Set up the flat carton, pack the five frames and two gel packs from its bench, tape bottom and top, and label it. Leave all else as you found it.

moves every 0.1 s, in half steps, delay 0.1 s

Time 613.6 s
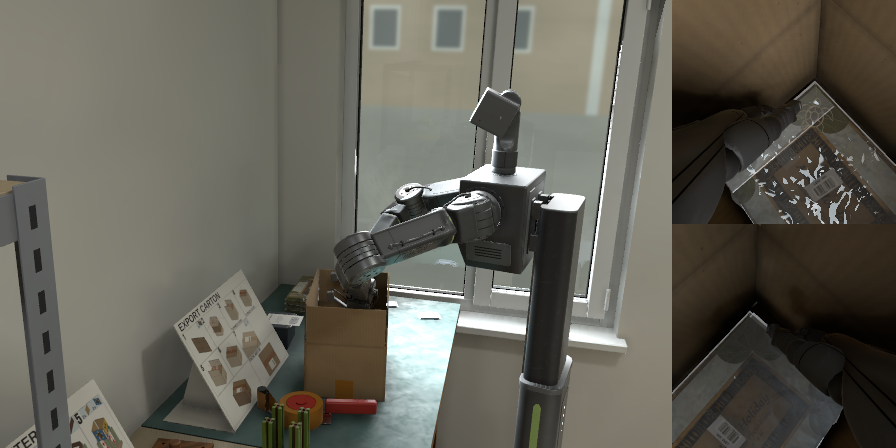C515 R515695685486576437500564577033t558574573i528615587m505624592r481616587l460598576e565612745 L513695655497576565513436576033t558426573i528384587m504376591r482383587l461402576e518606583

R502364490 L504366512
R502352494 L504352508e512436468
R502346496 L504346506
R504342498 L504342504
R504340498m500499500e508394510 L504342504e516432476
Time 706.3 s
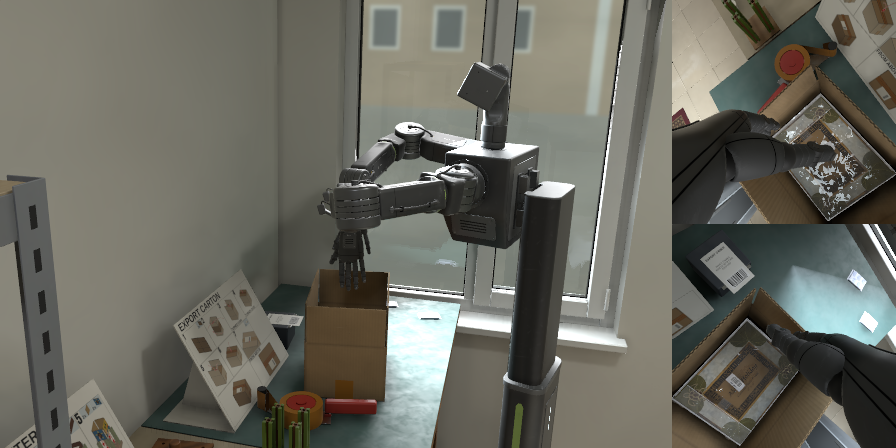C515 R514637683496577436509564576033t558574573i528614588m505624591r482617587l460598576e561567748 L512637656508576564505435576076t535491606i519404601m504400604r487397597l468407582e515577574

Lt490513497m500507500r502510504l507504503
Lt494505498
Rt500499500i500501498 Lm500501500
Rt505489507i498496503m500497503r500500501
Rt501463523i494488510m499490508r502495505l502499501
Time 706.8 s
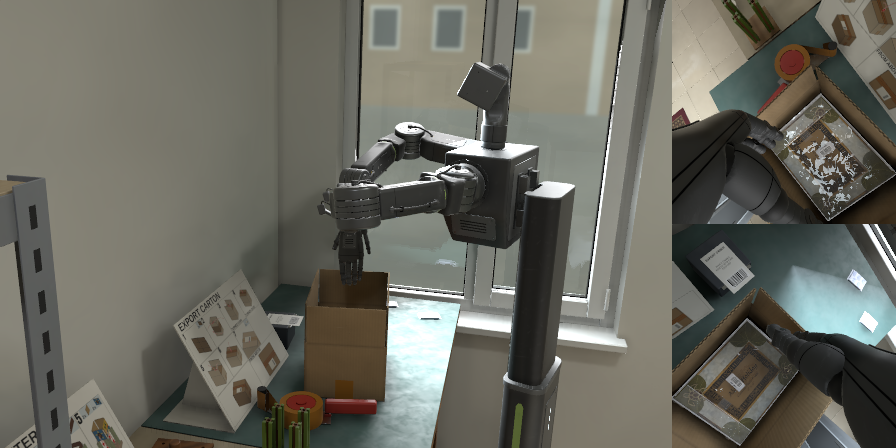C515 R514637683496577436509564576033t558573573i528614589m505624591r482617587l460598576e561567748 L512637656508576564505435576081t514510603i518410604m503410605r490410602l476412586e515577574

Rt479437532i492483512m499478513r505486510l507498504
Rt458430524i492482510m499474511r507479513l512493508
Rt455448511i495486507m499476507r506479510l511492508
Rt472469499l509495504
Rt488486497l506496503
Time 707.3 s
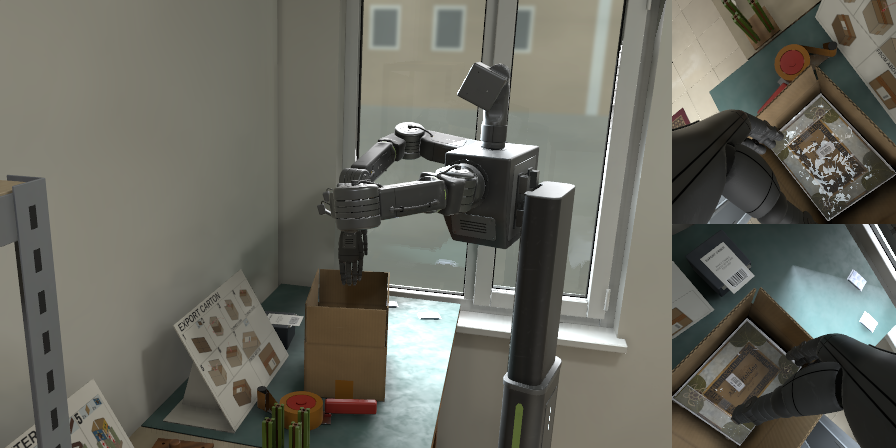C515 R514637683496577436509564576081t522498605i518591603m503594605r489595601l472591584e561567748 L512637656508576564505435576081t513510603i518411604m503410605r490410602l477412586e515577574

Rt494494499
hold
Rm500499500 B497495501
B491486503
B484474507
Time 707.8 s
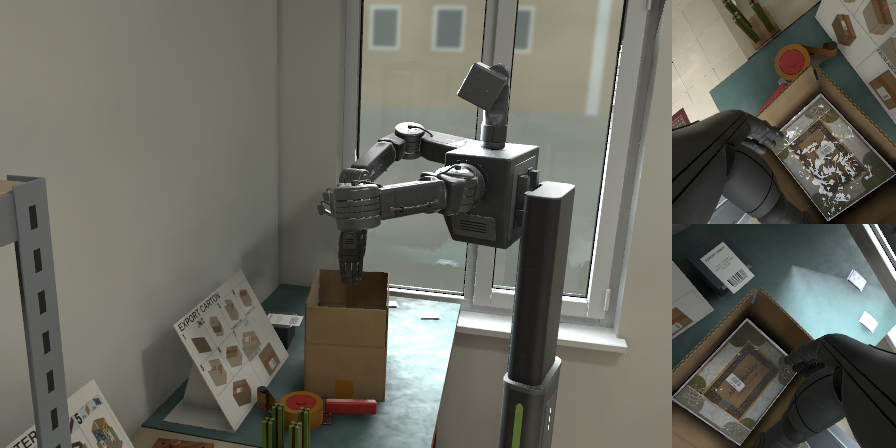C515 R515637683496577436509564576081t513489603i518589604m503590606r490591602l476588586e563567749 L512638656508576564505435576081t513510603i518411604m503410605r490410602l477412586e518577575

B477464509
B471455511
B468449512
B467447513
B467447513
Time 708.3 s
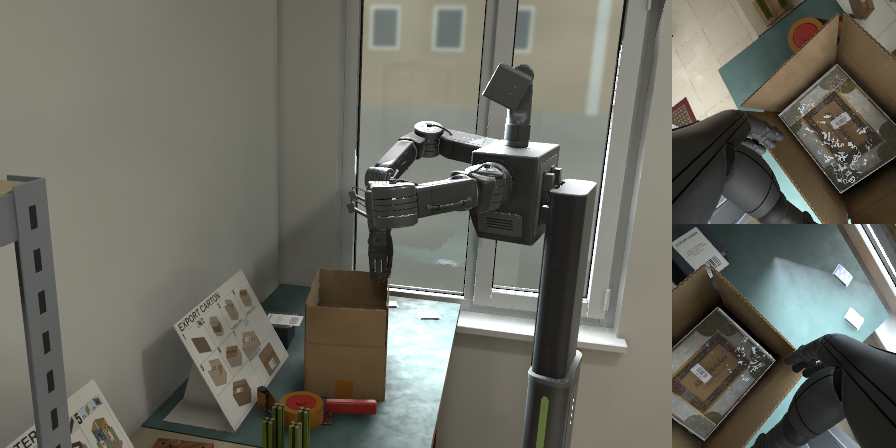C515 R539637692498577436506564576081t513489603i518589604m503590606r490591602l476588586e585566760 L538637665506576564503435576081t513510603i518411604m503410605r490410602l477412586e546577584

L496502498 B469451512
R498500498 B473457511
B478465509
B484475506
B492487503
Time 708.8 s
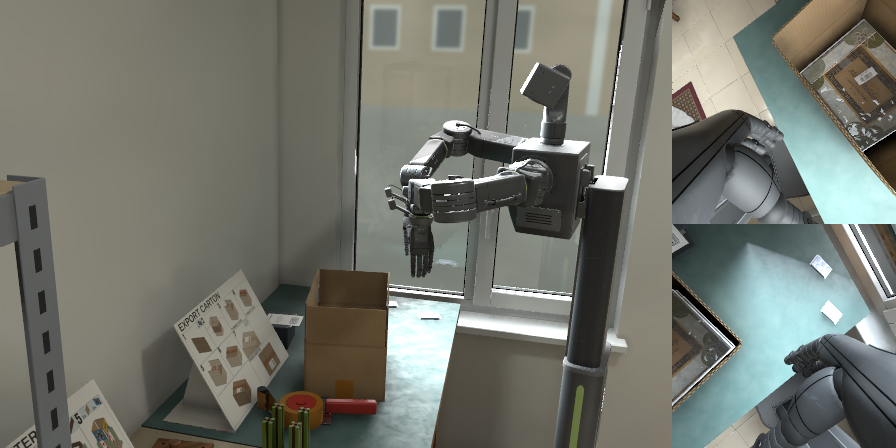C515 R562637701501577436503564577081t513489603i518589604m503590606r490591602l476588586e603567769 L562637674503576565499435576081t513510603i518411604m503410605r490410602l477412586e572577592

L496502496500500500500
hold
hold
hold
hold
